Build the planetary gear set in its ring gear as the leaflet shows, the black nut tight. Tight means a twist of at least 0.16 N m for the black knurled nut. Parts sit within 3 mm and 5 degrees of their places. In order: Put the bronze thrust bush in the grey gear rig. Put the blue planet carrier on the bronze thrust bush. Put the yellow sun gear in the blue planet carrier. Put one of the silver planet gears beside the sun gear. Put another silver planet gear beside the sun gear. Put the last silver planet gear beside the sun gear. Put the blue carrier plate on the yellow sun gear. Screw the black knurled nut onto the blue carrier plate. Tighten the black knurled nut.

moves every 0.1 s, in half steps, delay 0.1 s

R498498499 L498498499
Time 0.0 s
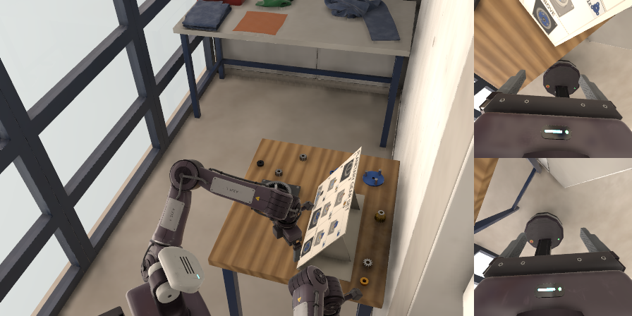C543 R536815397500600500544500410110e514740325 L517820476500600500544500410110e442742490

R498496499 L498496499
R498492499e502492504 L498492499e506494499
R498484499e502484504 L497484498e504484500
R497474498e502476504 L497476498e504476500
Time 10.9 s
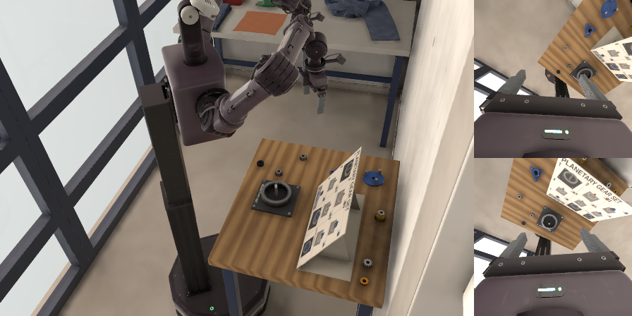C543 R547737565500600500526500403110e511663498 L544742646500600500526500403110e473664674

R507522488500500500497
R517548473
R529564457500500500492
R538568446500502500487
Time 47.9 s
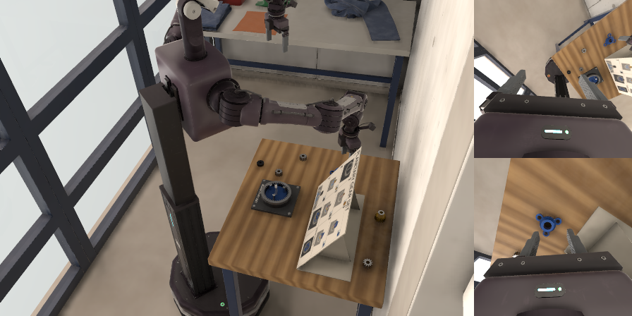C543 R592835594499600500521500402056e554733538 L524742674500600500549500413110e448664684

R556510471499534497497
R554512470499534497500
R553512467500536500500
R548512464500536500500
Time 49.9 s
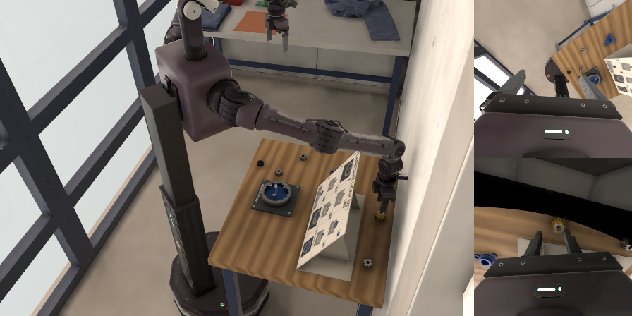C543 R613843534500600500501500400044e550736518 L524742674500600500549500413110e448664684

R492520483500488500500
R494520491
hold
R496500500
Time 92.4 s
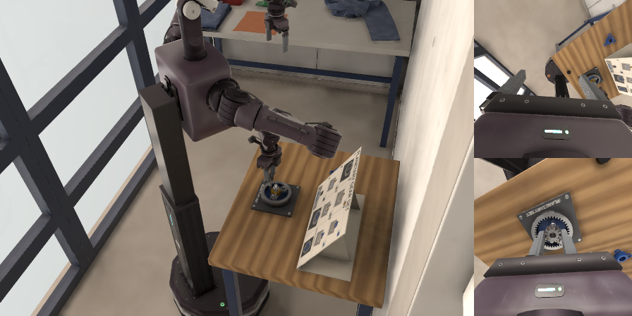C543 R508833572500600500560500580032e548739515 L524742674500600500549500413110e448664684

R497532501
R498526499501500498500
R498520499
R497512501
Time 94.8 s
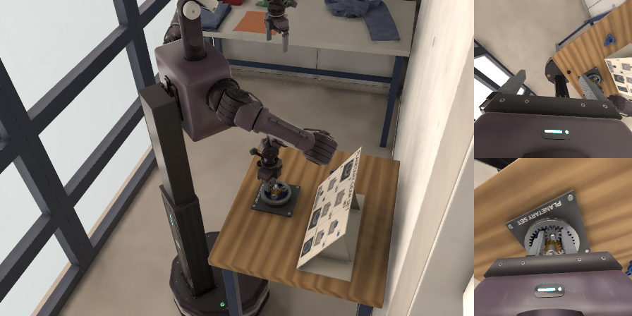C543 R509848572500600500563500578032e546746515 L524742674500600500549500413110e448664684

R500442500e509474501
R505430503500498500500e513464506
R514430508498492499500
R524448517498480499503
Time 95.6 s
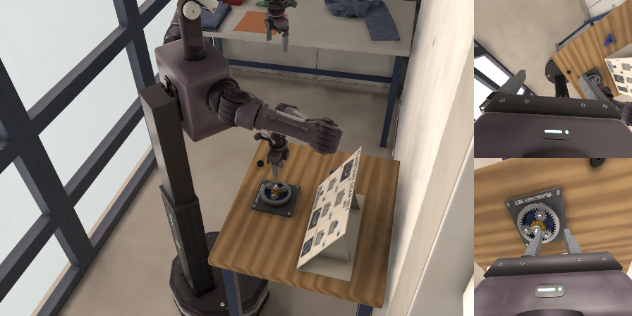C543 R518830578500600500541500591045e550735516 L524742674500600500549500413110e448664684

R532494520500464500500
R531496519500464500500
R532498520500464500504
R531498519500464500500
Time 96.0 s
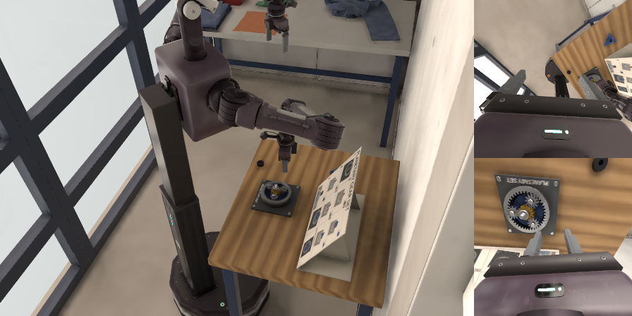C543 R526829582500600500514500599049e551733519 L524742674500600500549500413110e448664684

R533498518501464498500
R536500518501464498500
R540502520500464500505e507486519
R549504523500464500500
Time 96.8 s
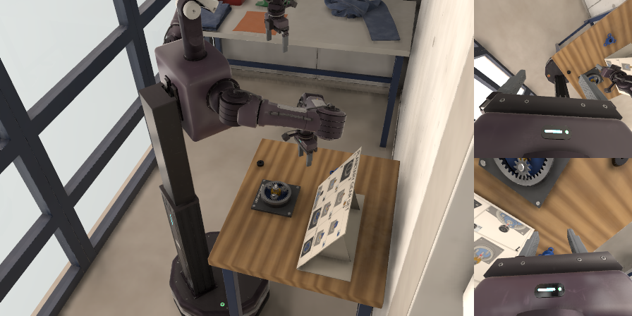C543 R548831592500600500459500591057e553729526 L524742674500600500549500413110e448664684

R568514516500464500500
R575520511500464500500
R586526509500464500503
R590528506501464498500e503500544
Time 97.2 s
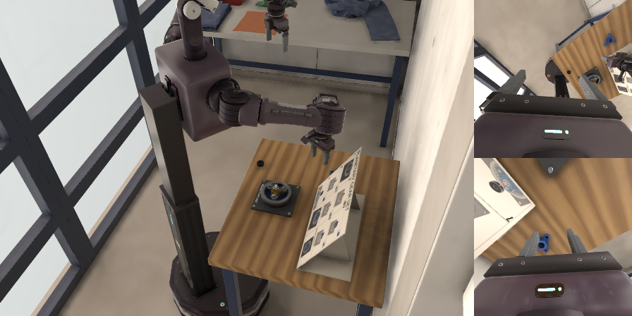C543 R564835595500600499436500577057e554729531 L524742674500600500549500413110e448664684

R585532503501464498500
R572540502501470498500
R551550501500476500500
R526550500
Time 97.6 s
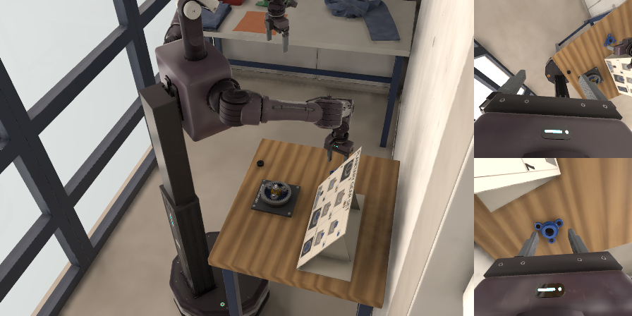C543 R582844596500600500419500559060e554730540 L524742674500600500549500413110e448664684

R507542500501496498500
R498526499
hold
R497500498
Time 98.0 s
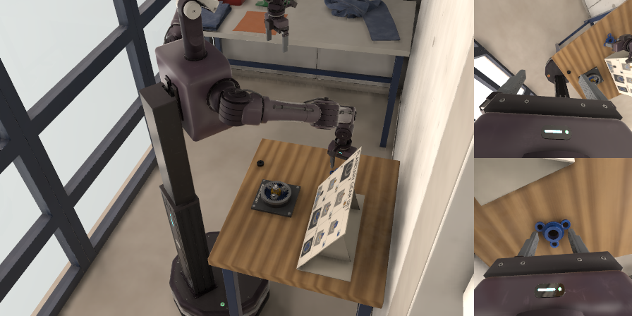C543 R585852596500600500417500555060e553736546 L524742674500600500549500413110e448664684

hold
hold
R505506508
R509516512
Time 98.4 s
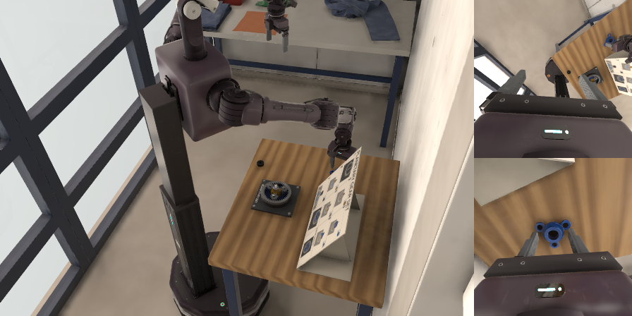C543 R585852596500600500417500556060e553736546 L524742674500600500549500413110e448664684

R505520510
R501520503
R496512500
R497502498
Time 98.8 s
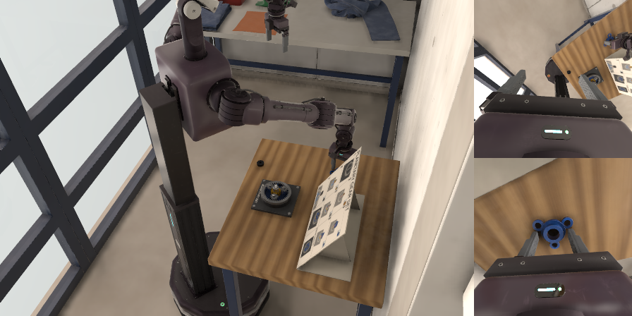C543 R586857598500600500417500555060e551740551 L524742675500600500549500413110e448664684

hold
R498498499500500500468
hold
R497498498
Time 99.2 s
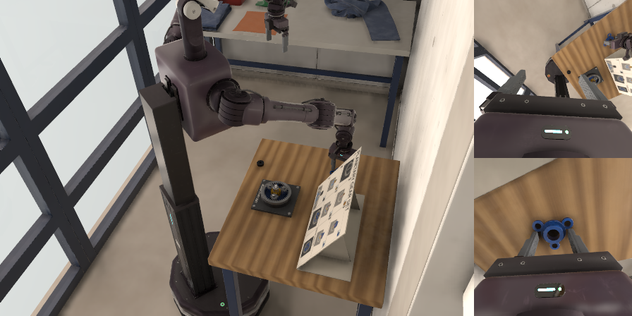C543 R586857598500600500417500556060e551740551 L524742674500600500549500413110e448664684

hold
hold
hold
hold
hold
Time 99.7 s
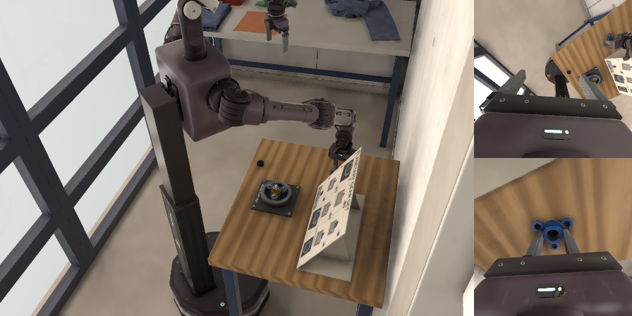C543 R586857598500600500417500555039e551740551 L524742674500600500549500413110e448664684

R498470499
R496440500
R484424495500502500500
R466424491500506500500
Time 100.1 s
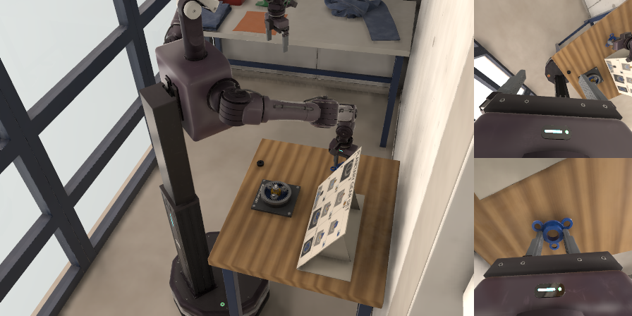C543 R586849598500600500417500556039e553736548 L524742674500600500549500413110e448664684

R437438484500512500500
R410458478500520500500
R400470471500526500500
R402474465501530503500e497490449
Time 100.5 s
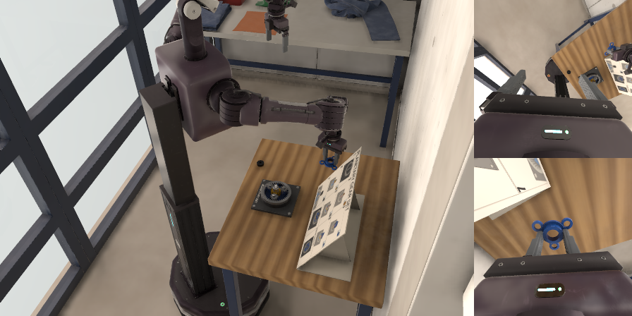C543 R571837594501600500424501565039e554729535 L524742674500600500549500413110e448664684

R401476458501532503500
R404478454499534502500
R405478453499534502500
R404480450500534500500
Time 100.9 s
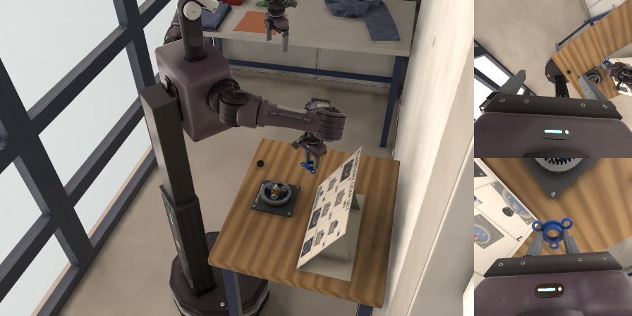C543 R550832585500600500443500582039e553727522 L524742674500600500549500413110e448664684

R407480449500534500500
R407480449499534502500
R407480449499530502500e486500466
R410482451500526500500e485500474
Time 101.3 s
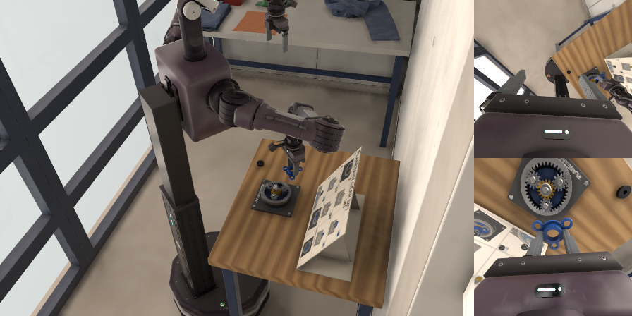C543 R529828574500600500466500594039e549728510 L524742674500600500549500413110e448664684

R425490461498520499500e494504482
R443502470499514502500
R468516483499508502500
R487524494
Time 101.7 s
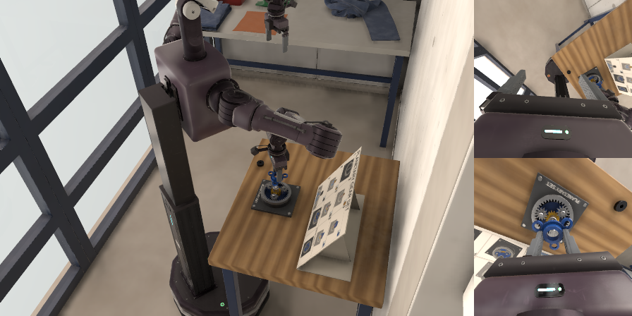C543 R515827566500600500479500598039e546729505 L524742674500600500549500413110e448664684

R496518500
hold
hold
hold
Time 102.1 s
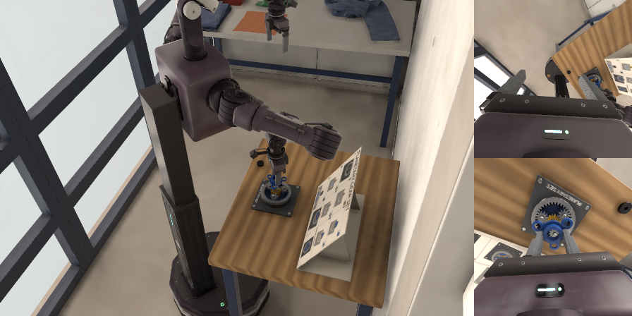C543 R514831566500600500479500598039e546731506 L524742674500600500549500413110e448664684

hold
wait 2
R497500501
hold
R497498501
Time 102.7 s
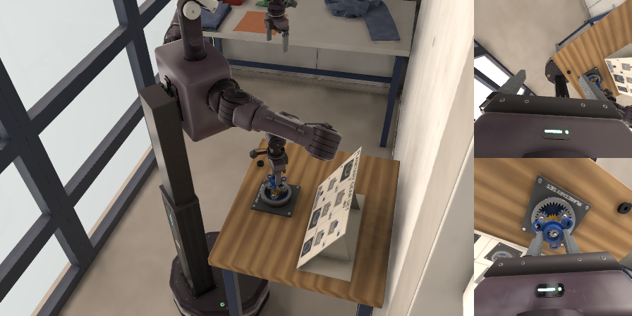C543 R514831566500600500479500598039e546731506 L524742674500600500549500413110e448664684

hold
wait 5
R497514501
R497530501
R497536501
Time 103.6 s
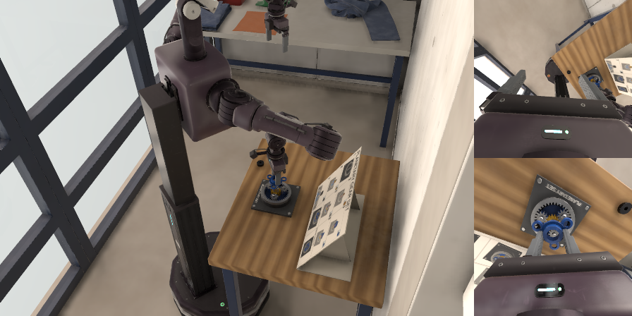C543 R514832566500600500479500598039e546732506 L524742674500600500549500413110e448664684

R499534502
R498526499
R498518499
R497516501
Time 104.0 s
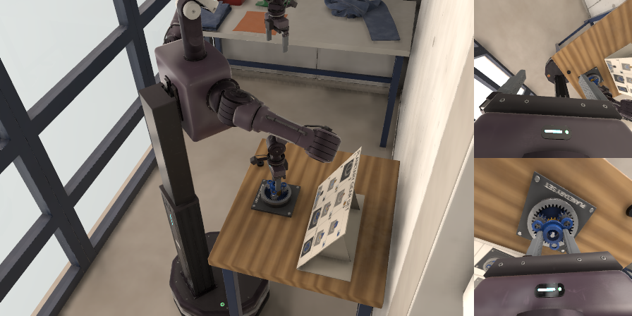C543 R514840566500600500479500598039e546736508 L524742674500600500549500413110e448664684

R497516501
R498514499501506498500
R498510499501510498500
R497504501
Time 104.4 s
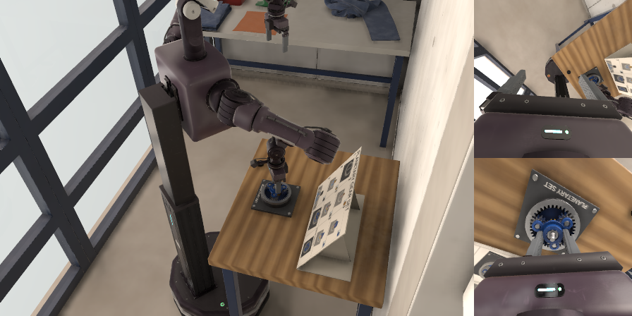C543 R514844566500600500481500598039e546738508 L524742674500600500549500413110e448664684

R497500501500502500500
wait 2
R497500501500500500510
R497496501500500500506
R497472501
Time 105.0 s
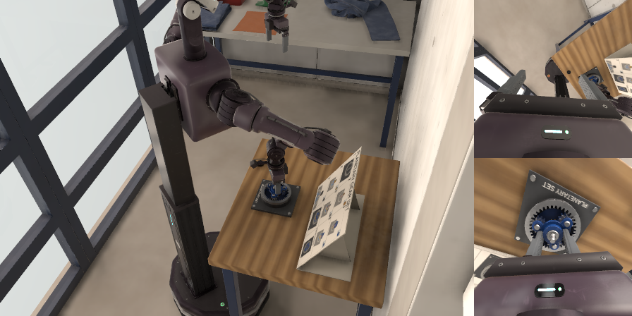C543 R514844566500600500484500599039e546738508 L524742674500600500549500413110e448664684

R496446502500500500507e507472500
R490438520500492500500
R484446542500484500503
R477466564500474500500
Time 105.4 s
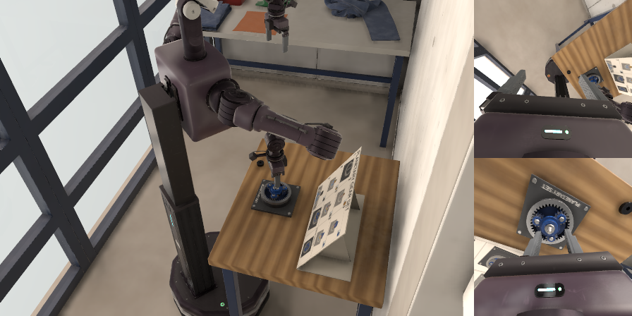C543 R513834569500600501479499598048e547734509 L524742674500600500549500413110e448664684

R474486576498468499500
R473496578498466499500
R475500571500466500503
R477506564500464500500
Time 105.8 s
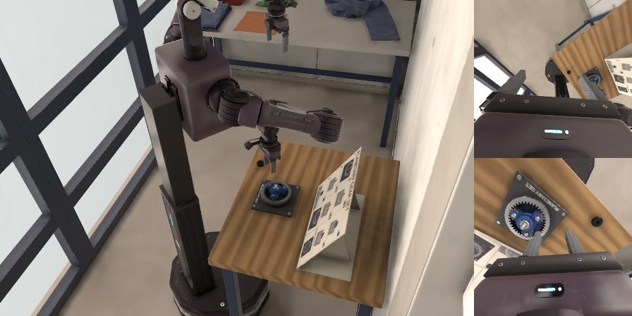C543 R508831585500600500457500590051e552736530 L524742675500600500549500413110e448664684

R477510561500464500500
R477516564500466500500e493508580
R479524569500466500500
R479534576500466500500
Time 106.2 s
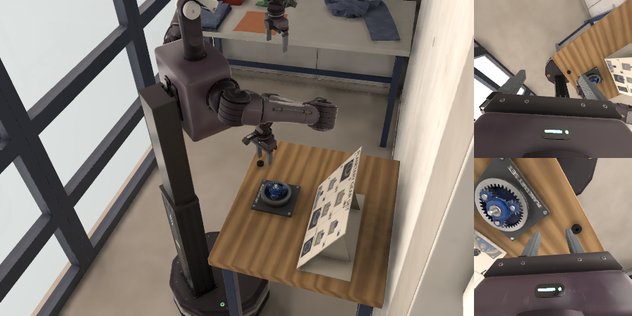C543 R504834600500600500434501575051e552739548 L523742674500600500549500413110e448664684

R477540575502466501500
R481550561502472501500
R486556541503482499500
R493552519501490498500
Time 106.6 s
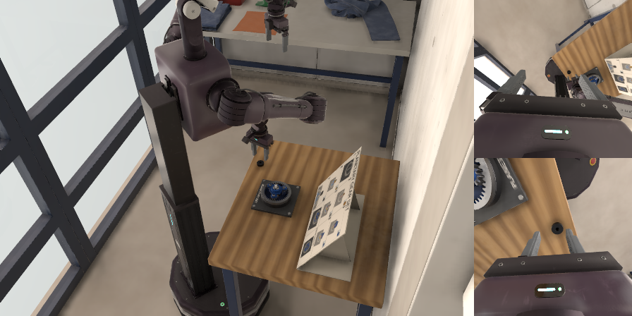C543 R500844615500600499419500558051e546744564 L523742675500600500549500413110e448664684

R498542503
R498524499
R499508497502502501500
hold
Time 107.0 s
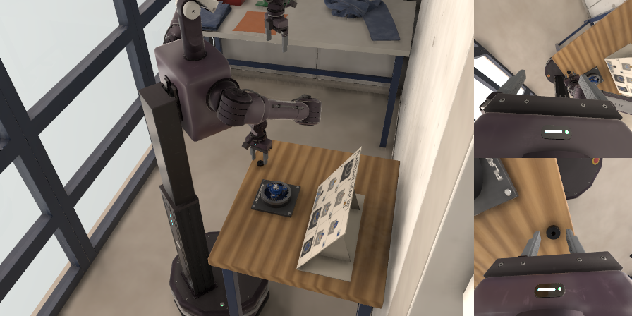C543 R499852617500600500417501556051e542749568 L523742675500600500549500413110e448664684

hold
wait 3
R500500496
hold
hold
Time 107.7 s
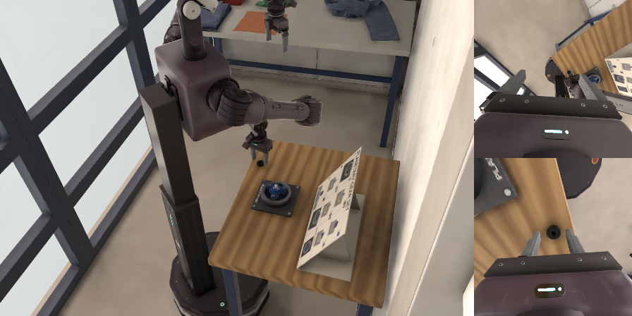C543 R499852617500600500417500556051e543749567 L523742675500600500549500413110e448664684

hold
R502512501
R502524504
R501526503
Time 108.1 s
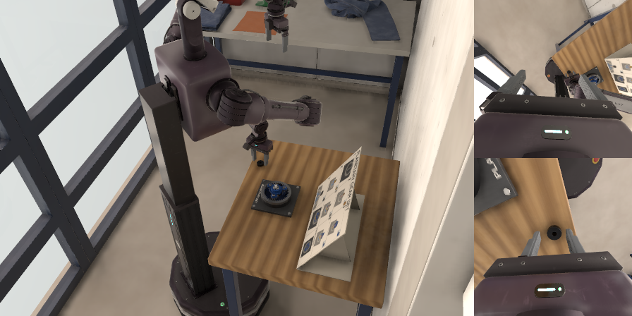C543 R500854617500600500417500556051e542749567 L523742675500600500549500413110e448664684

R500522500
R499512497
R499504497
hold
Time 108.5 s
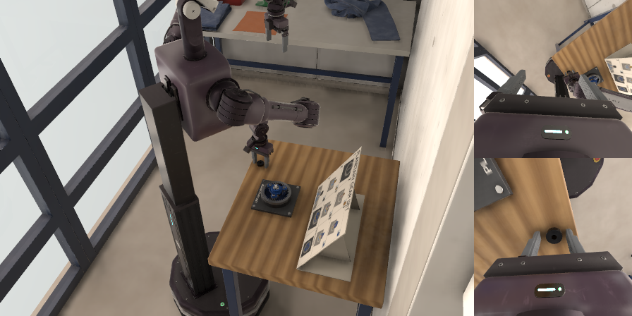C543 R500858617500600500417500556051e541752568 L523742675500600500549500413110e448664684

R498498499500500500469
hold
hold
hold
hold
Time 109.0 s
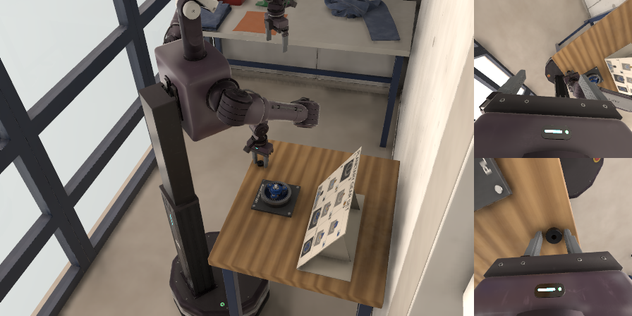C543 R500858618500600500417500557037e541752568 L523742675500600500549500413110e448664684

hold
hold
hold
R499470497
R500440496
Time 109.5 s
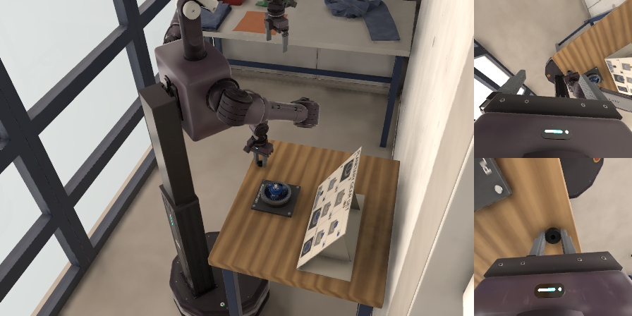C543 R500858617500600500417500556030e541752568 L523742675500600500549500413110e448664684

R504424486500496500500
R508424468500488500500e531450477
R518438441500478500500
R528454416500468500500
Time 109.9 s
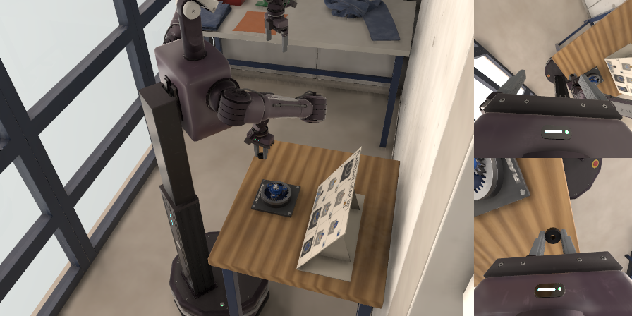C543 R502842613500600500414500551030e546743565 L523742675500600500549500413110e448664684

R530464406500464500500
R527468406500464500500
R525470410500464500500
R524470409498462499500
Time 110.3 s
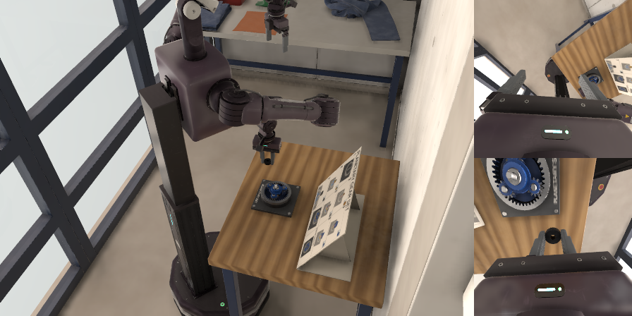C543 R508834593500600501403500526030e553734547 L524742674500600500549500413110e448664684

R521472405498462499500
R518476406500464500500
R513486419499470502500e475490381
R511498436499476502500e466508399
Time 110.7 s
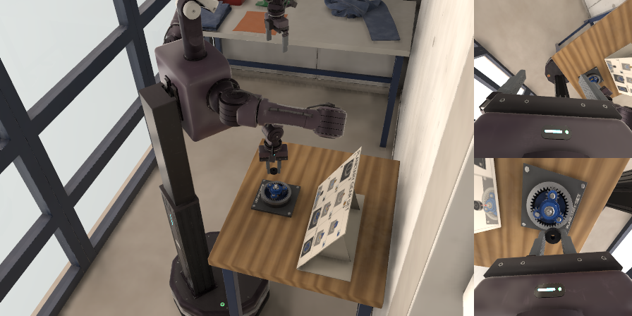C543 R513828573500600501400500498030e553725522 L524742674500600500549500413110e448664684

R507514462500486500500e471518440
R501526487
R498520499498500499500
R499506502
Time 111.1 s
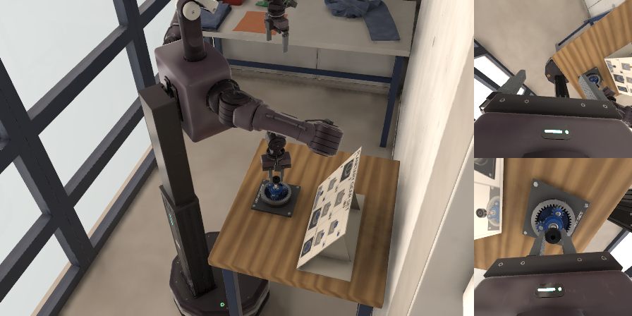C543 R514832565500600500401500490030e547729507 L524742674500600500549500413110e448664684

hold
hold
hold
hold
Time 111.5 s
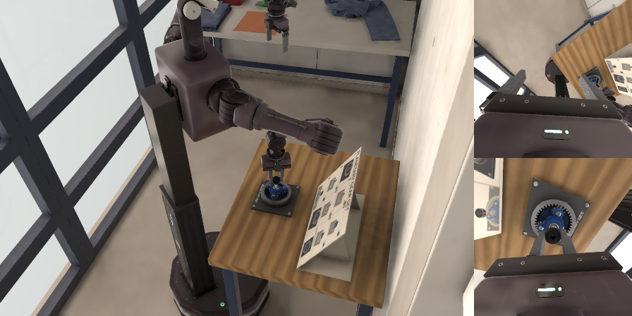C543 R514832566500600500401500490030e548729508 L524742674500600500549500413110e448664684

hold
hold
R498500503
hold
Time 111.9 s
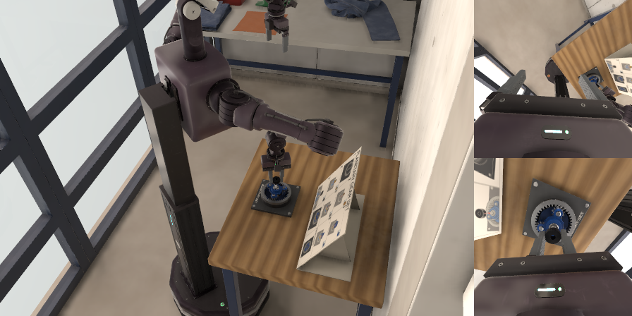C543 R514832566500600500401500490030e548729508 L524742674500600500549500413110e448664684

R496498502
hold
hold
hold
hold
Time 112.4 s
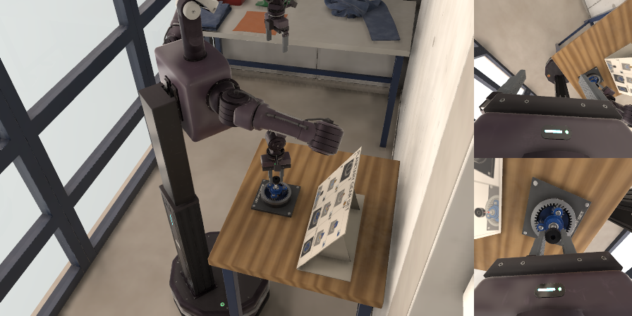C543 R514832566500600500401500490030e548729509 L524742674500600500549500413110e448664684

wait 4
R497512501
R497524501
R496522500
R498516499
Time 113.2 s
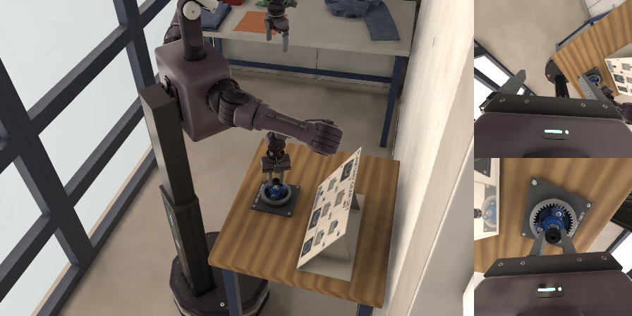C543 R514836566500600500401500490030e548731509 L524742674500600500549500413110e448664684

R498514499
R498514499
hold
hold
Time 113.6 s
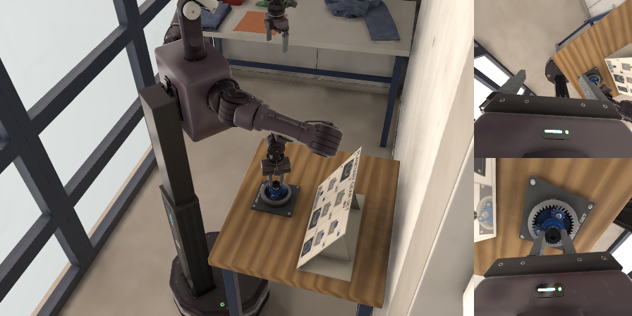C543 R514839566500600500401500490030e548732510 L524742674500600500549500413110e448664684

hold
R499500502500544500500
R499500502500588500500
R499500502501604498500
R499500502501606498500e494510491
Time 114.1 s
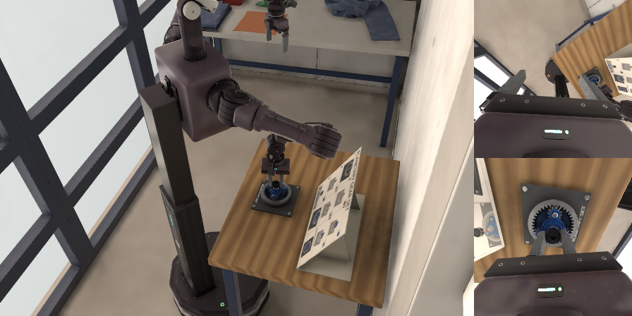C543 R514839566500600500402500522030e547734509 L524742674500600500549500413110e448664684

R499500502500606500500
R499500502500606500500
R499500502501604498500
R499500502501604498500e496506495
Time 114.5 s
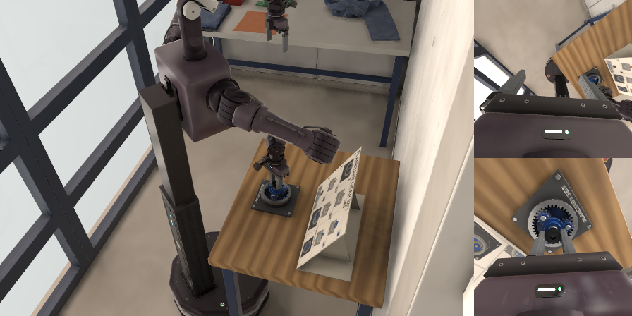C543 R514839566500600500449500586030e545736506 L524742674500600500549500413110e448664684

R500500500500604500500
R500500500500604500500
R500500500500606500500
R500500500500606500500
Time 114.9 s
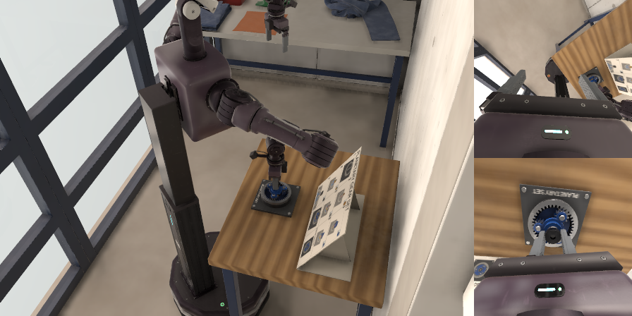C543 R514839566500600500525500597030e544738504 L524742674500600500549500413110e448664684

R500500500500604500500
R500500500500604500500e496506502
R500500500500604500500
R500500500500606500500
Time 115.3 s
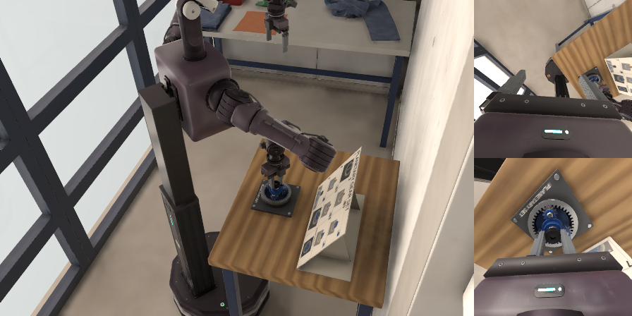C543 R514839566500600501587500549030e542740502 L524742674500600500549500413110e448664684

R500500500500606500500
R500500500500604500500
R500500500500604500500e497506501
R500500500500604500500
